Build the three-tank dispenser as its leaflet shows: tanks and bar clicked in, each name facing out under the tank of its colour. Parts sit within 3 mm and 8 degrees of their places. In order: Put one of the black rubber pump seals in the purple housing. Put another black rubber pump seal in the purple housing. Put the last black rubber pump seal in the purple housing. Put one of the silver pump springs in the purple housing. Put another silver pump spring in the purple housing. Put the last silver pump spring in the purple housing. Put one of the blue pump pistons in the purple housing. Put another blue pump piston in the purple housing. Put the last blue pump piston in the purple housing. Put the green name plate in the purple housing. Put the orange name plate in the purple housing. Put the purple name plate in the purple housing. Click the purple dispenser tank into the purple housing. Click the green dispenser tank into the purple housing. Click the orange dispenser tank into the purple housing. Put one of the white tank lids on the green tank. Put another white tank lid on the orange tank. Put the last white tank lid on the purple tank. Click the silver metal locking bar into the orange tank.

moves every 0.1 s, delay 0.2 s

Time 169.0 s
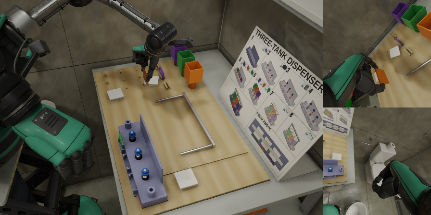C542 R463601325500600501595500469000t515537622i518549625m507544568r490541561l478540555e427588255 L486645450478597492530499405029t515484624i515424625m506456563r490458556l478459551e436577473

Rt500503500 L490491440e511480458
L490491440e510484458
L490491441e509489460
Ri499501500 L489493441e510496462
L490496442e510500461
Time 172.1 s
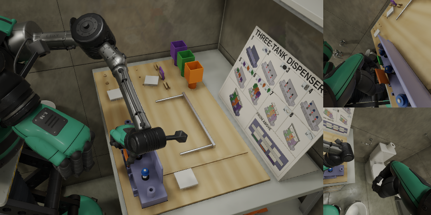C542 R463601325500600501595500469000t515537623i518549625m507544568r490541561l478540555e427588255 L474664379473596502534511407029t515484624i515424625m506455563r490457556l478459551e455592421

L500501500
L500502500
L500503500
L499503499
L500502498500502500500
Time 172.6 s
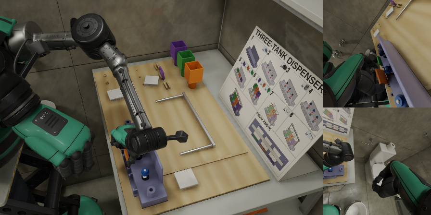C542 R463601325500600501595500469000t515537623i518549625m507544568r490541561l478540555e427588255 L474664380473596502534511407029t515484624i515424625m506455563r490457556l478459551e455593421

Rt500502499 L501501497500504500500e500505499
L501500498500504500500e501506499
L500500499e501505500
L500501500498501499500e501502505
L499501502495500498500e502501512
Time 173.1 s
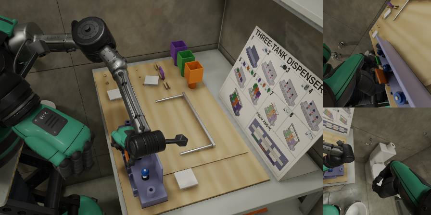C542 R463601325500600501595500469000t515537623i518549625m507544568r490541561l478540555e427588255 L475665379473596503530511405029t515484624i515424625m506455563r490457556l478459551e456595420

L499501503493500498500
L499501504493499498500
L499501503494499498500e500494513
L499501502496499498500
L499502501498499499500
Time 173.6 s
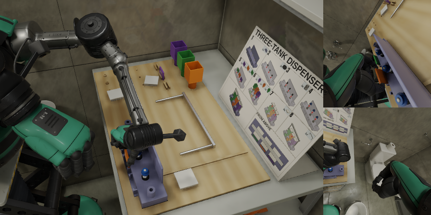C542 R463601325500600501595500469000t515537623i518549625m507544568r490541561l478540555e427588255 L474666380476597495530502405029t515483624i515423625m506455563r490457556l478459551e456595426

L499503501
L500504501
L500505500
Rt500503499 L500505500
L500505500
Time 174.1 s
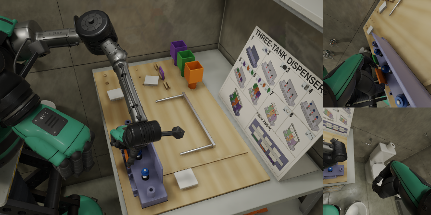C542 R463601325500600501595500469000t515537623i518549625m507544568r490541561l478540555e427588255 L474667380477597492531499405029t515483624i515423625m506455563r490457556l478459551e456594429

L500504500
L500504500
L500503500
hold
hold
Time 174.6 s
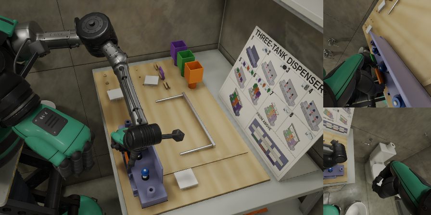C542 R463601325500600501595500469000t515537623i518549625m507544568r490541561l478540555e427588255 L474670380477597492531499405029t515483624i515423625m506455563r490457556l478459551e456595428

Lt500490499i501511499
Lt500495500i501506500
Lt500501500i500499500
hold
Lt500501500i500498500
Lt500502500i500498500
Lt500503500i500497500
Lt500504500i500496500m500501505r500502503l501502502
Lm500502507r500502506l500502505
Li500499500m500502508r500502506l500501504
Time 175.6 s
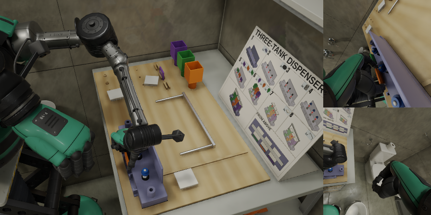C542 R463601325500600501595500469000t515537623i518549625m507544568r490541561l478540555e427588255 L474670380477597492531499405034t514487624i515420626m506455563r490457556l478459551e456595428

Lm500500506r500500503l500499504
L500497500t501500500m500500504r500500502l501500504
L499491500r500500502l501501504e499493500
L499480501r500501503e497484503
L500468503m500500501r500500502
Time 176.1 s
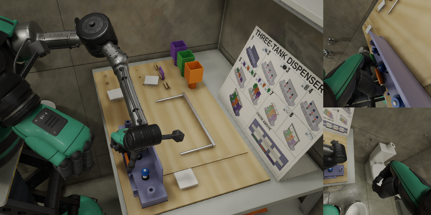C542 R463601325500600501595500469000t515537623i518549625m507544568r490541561l478540555e427588255 L474670380477597492531499405037t515489624i515418626m506457573r490459562l478460557e456595428

L503460511r500500502e493471512
L505456523e488459515
L508464537e484454518
Rt501503499i500501500 L511476547e484464525
L513490554e488481531
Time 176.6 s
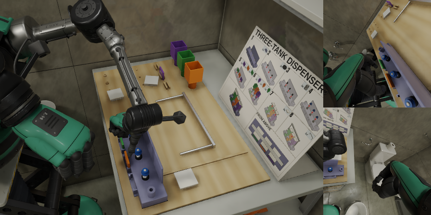C542 R463602325500600501595500469000t515537623i518549625m507544568r490541561l478540555e427588255 L475654384477597492531499405037t515489624i515418626m506457574r490460566l479461559e453583432

L514497557e490491534
Ri499501500 L514501557
L514502557
L514502556
L513502556501501500500
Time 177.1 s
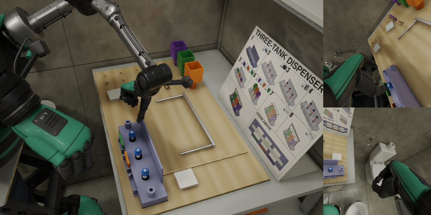C542 R463602325500600501595500469000t515537623i518548625m507544568r490541561l478540555e427588255 L481648410477597491532498405037t515489624i515418626m506457574r490460566l479461559e447572448

L513502556
Rt500503499 L514502557e490503523
L514502557501500500500e490506523
Ri500502500 L514502556
L513503556
